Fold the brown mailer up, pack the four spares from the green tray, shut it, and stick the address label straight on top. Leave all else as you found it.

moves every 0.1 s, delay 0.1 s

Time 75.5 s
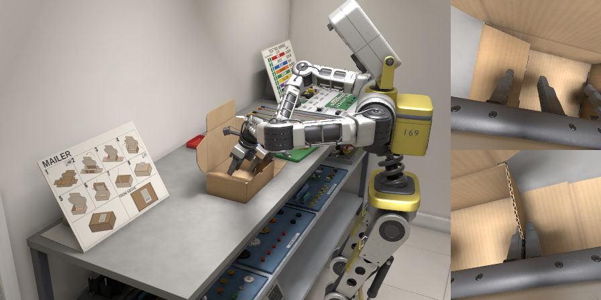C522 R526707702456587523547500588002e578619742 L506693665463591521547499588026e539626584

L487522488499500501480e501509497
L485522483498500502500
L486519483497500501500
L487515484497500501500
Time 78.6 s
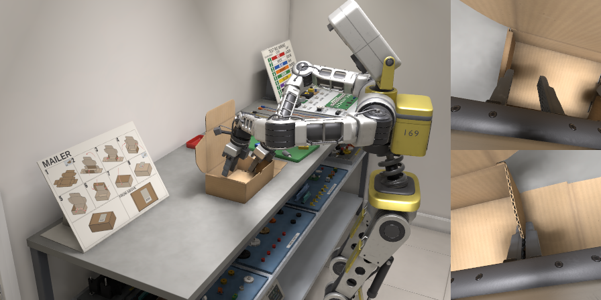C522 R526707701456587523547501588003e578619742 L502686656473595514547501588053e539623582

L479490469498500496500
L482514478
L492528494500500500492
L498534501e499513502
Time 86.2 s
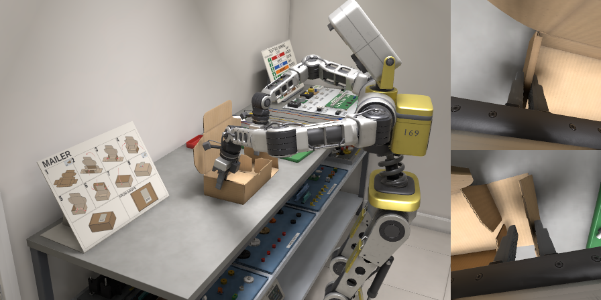C522 R534696715497600497546504588028e589616757 L495699647476596512547500588009e540628579

R504514510502500498500
R502517507
R501521504501500499500
R499511501
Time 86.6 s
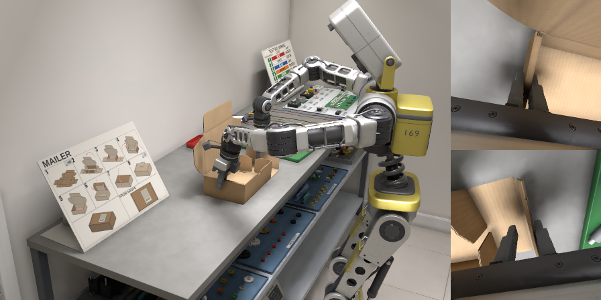C522 R536701718500600499547501588028e590618758 L495699648476596512547500589009e540628579

hold
hold
R499500500499500500471
hold
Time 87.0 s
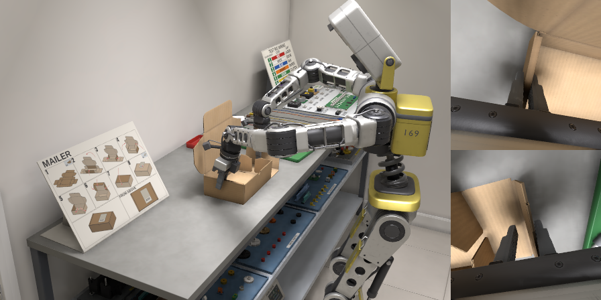C522 R536704719500600500546500589028e589619758 L495699647476596512547500589009e540628579

hold
hold
hold
R499495499
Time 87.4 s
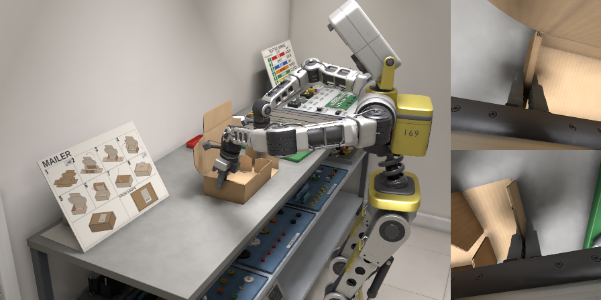C522 R536703719499600499546501589002e589619758 L495699648476596512547500589009e540628579

R499488498
R497482495
R495479492
R493477487
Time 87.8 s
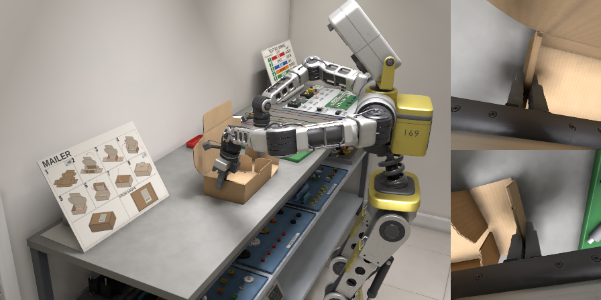C522 R535696717500600500547500588002e589616757 L495699648476596512547500588009e540628579

R490477482
R487479477e490487485
R484483472e487490481
R482489467498500501500
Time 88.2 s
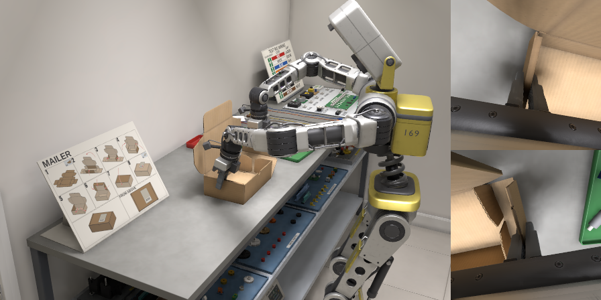C522 R532687711501600501547499588002e587612753 L495699648476596512547501588009e540628579

R481496466
R487503476
R494507490
hold
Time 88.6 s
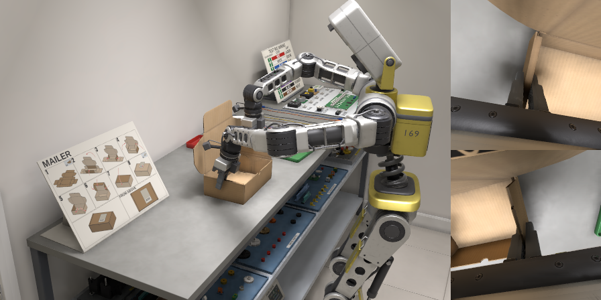C522 R526682700500600500547500588002e580611744 L495699647476596513547500589009e540628579

hold
hold
R499501500500500500500
hold
hold
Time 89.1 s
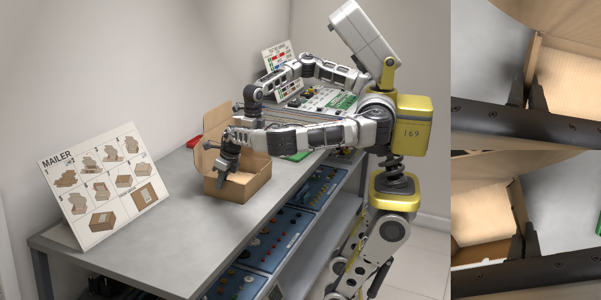C522 R526682700500600500547500588002e580611744 L495699647476596512547500589009e540628579

hold
R498501500500500500528
hold
hold
R499501500
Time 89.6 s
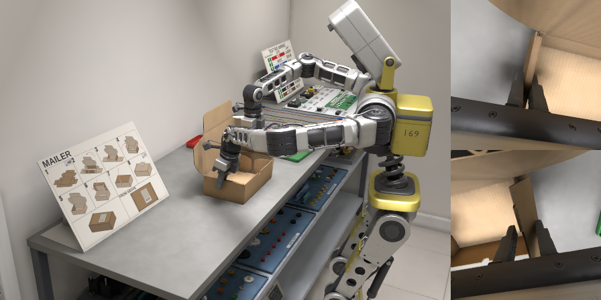C522 R526683700500600500547500588030e580611744 L495699647476596513547500589009e540628579

R498501499500500501508
R496503494500500505500
R493505489501500509508
R491504487501501510500
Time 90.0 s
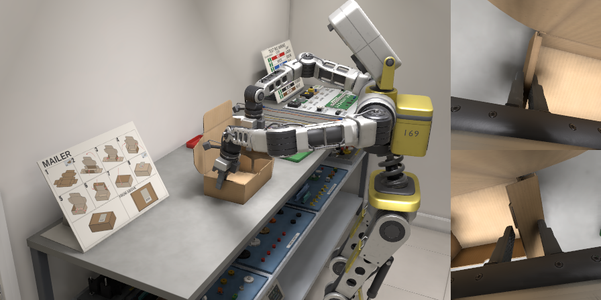C522 R525683697493600501547503588046e580610743 L495699648476596512547500589009e540628579

R489501485502501510505
R487500481505500512500
R485501479507500515500
R486504481508501516500e492489476
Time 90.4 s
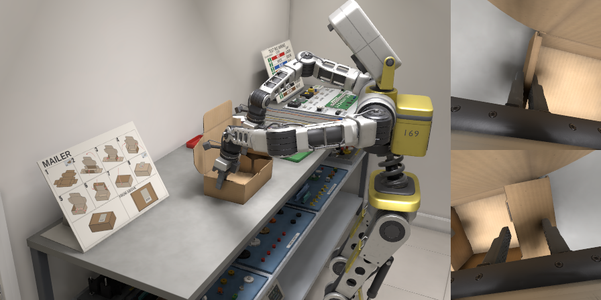C522 R520683691477597506546505588052e579609740 L495699648476596512547500589009e540628579

R489508484507501515500
R492512486505501509500
R493516490502500503488
R495520498503500500500
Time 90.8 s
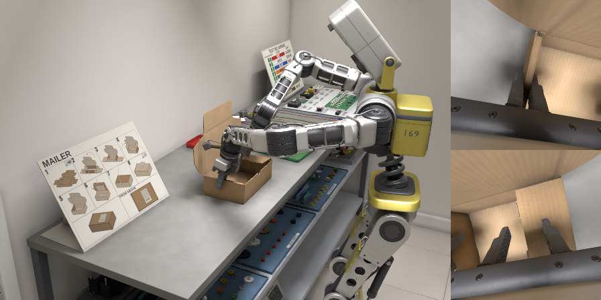C522 R516688683461591515547505588050e574608729 L495699648476596512547500589009e540628579

R496522506504500498470
R499523512503500498500
R501523516501500499480
R504523521502500499500
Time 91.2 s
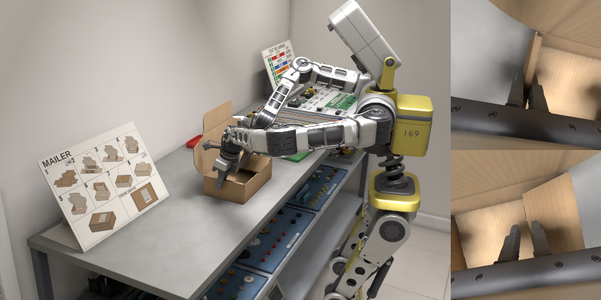C522 R516696687463591519547500588006e573612727 L495699647476596513547500589009e540628579

R505521521503500499500e501505506
R505517520503500498500
R505511519502500499500
R509506523502500499500
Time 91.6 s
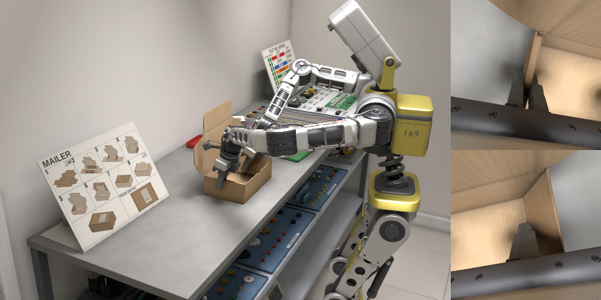C522 R518704694464591522546497588000e573615730 L495699648476596513546500589009e540628579

R511501526e510503525
R508499520e509505522
hold
hold
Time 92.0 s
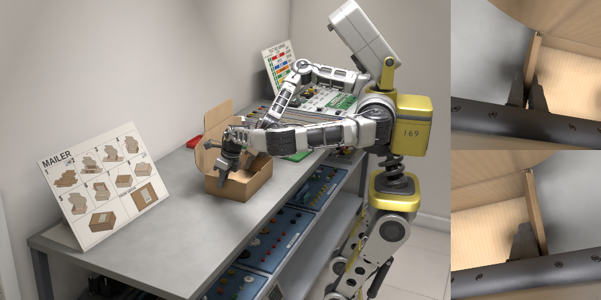C522 R521704700463590521546497589000e576616738 L496699650477596515547498588009e540629580

R502503509
R502510509
R502518509
R504525507
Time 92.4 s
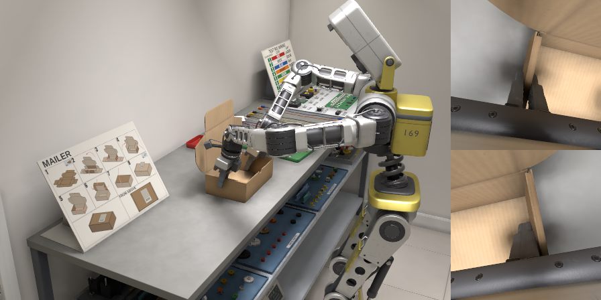C522 R521706700463590522546497589000e576617738 L496699650476596514547499588009e540628580

R506529506
R506527505
hold
hold
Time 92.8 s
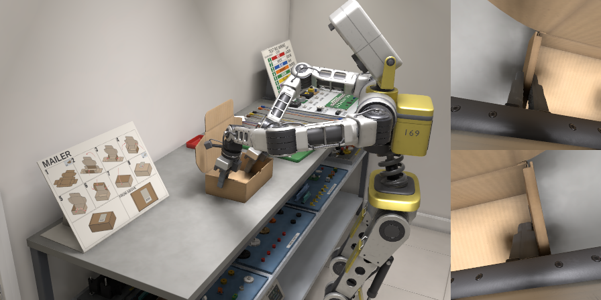C522 R521708700466591523546495589000e575620737 L496699650476596514547499588009e540628580

hold
hold
hold
R503522505
hold
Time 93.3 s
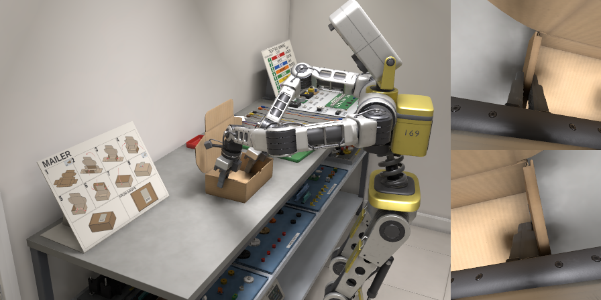C522 R522708700467592522546495589000e575620737 L496699650476596514547499588009e540629580

hold
R495505494e497501493
R488487484500501503500e495491486 L495508489499500500529
R487464477496501502500
R496447476492500499500 L499502499500500500500
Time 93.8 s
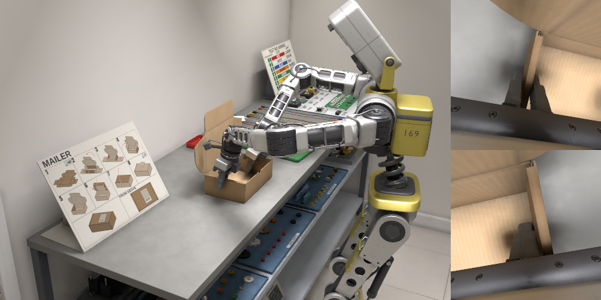C522 R520707697468592522546495588000e574619734 L495701648477596513547500588030e540629579

R504441488493500496500
R508444501495500493532
R517465521496499494500e519479527
R528487541497498495540e528487541
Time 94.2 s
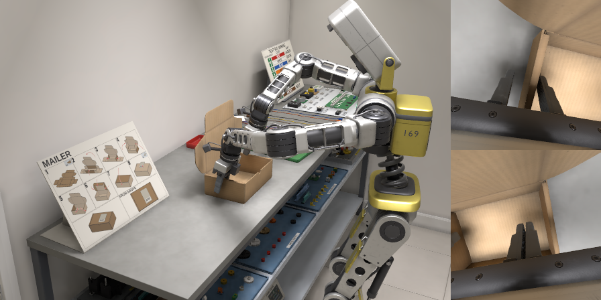C522 R521680693475596512547501588031e580606742 L495702647477596513547500588038e540629579

R533497550498496496529
R532499552499493496526 L500495500
R529499553499489496500 L502473497500502500500
R526500554499486496515e544506538 L504450493500506499503
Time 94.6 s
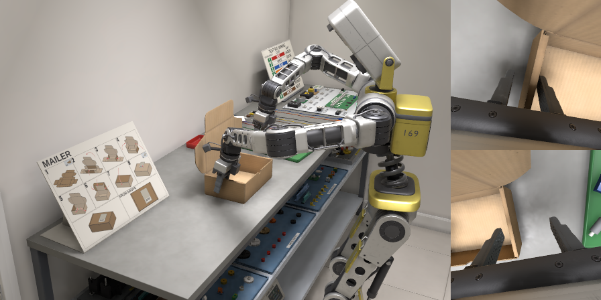C522 R535678715479598508539501592084e598606762 L495699647477596513547500588038e540627577

R523501555500481497500e546507533 L503443485499513499500
R520502555500477498500e544510527 L500446476499520499500
R514503552500473498500 L497456469500527498500
R509504548500470499500 L494466466500531499500
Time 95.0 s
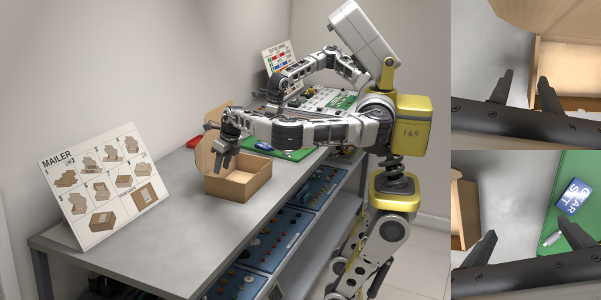C522 R544678739482598501509501600099e617610775 L496675639481597517567500574041e545618567

R506506545500469499500 L490471471501532500500
R504509544501469500503 L487471480503533501503
R502519540501470500500 L485472490504533501500
R500526534501474500500 L483473497505532501500e493494515
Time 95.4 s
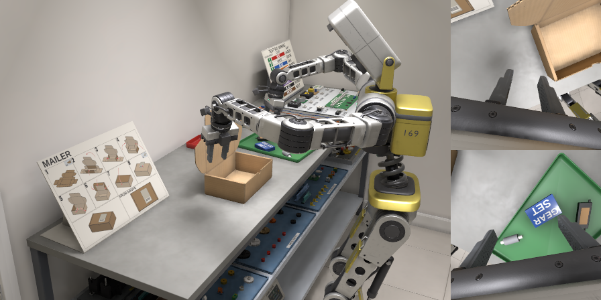C522 R546681757483598493468501595102e624615778 L492663629490596526592499540044e547617563

R499518520501484501500 L481473504507532501500e489492525
R500506507 L480475509507531502500e486492535
R500500501500499500500 L481486516506525502500
L482497523504519501500
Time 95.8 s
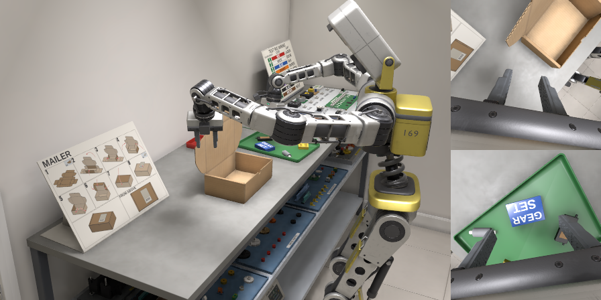C522 R547688766485598490445500584102e625618779 L484651630504593537600499492044e543614574

L484503524503515501500
L490503515502509501500
hold
hold
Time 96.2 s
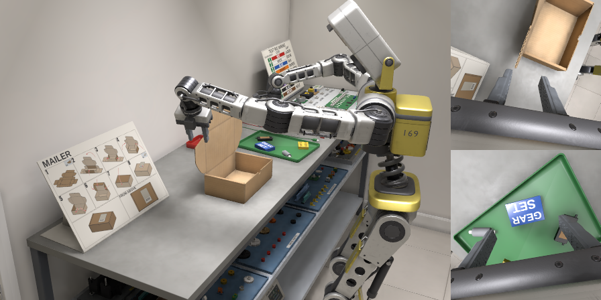C522 R546688766485598490445500584102e625618779 L478650639513591540595500469044e538614594

R500500499
hold
hold
L501500500
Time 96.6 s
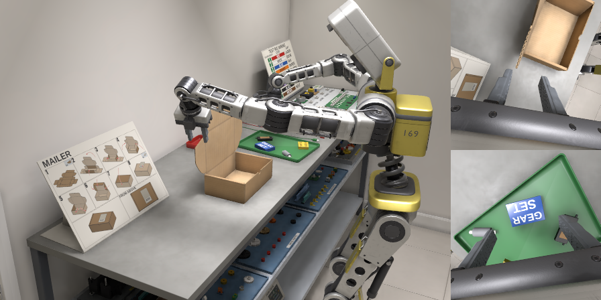C522 R547688766485598490445500584102e625618779 L478650638512591540595501469044e538614594

L502499500
hold
hold
hold
R498517498e492500498 L500500499
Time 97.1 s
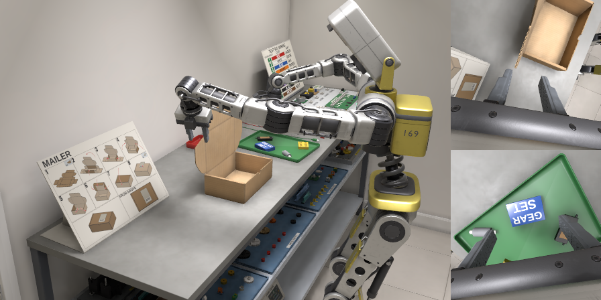C522 R547688766485598490445500584102e625618779 L478650638512591540595501469044e538614593

R495533497501499500500e487506497
R494539497e486512497
R495537497500499500500e485512496
R496528497e487509496
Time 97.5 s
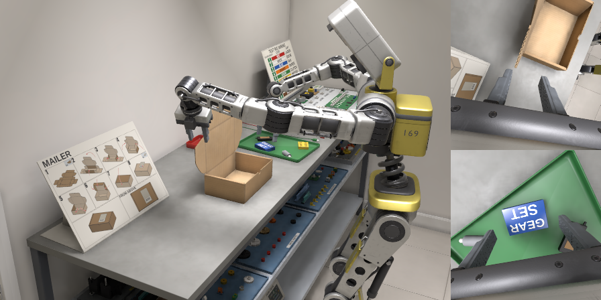C522 R545700765485598490444500583102e620621778 L478650638512591540595501469044e538614592

R497517498e493508498
R499508499
R500503499500500500460
R500501500500500500460
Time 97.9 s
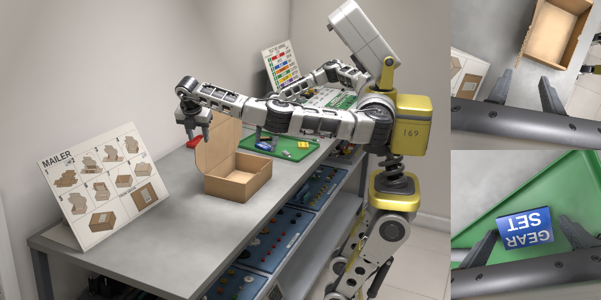C522 R544708764486598490444500583102e617624776 L478650638512591540595501469044e538614593

R500500500500500500460
R500500500500500500490
R500496499500501500490
R500475494500505500490
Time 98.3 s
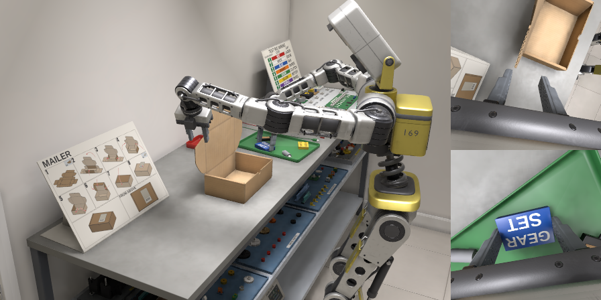C522 R544708764486598490444500583079e617624776 L478650638512591540595501469044e538614593

R500454487500510500500
R500451475500519500500
R500459466500526499500e498479497
R499470461500530499500e491479494
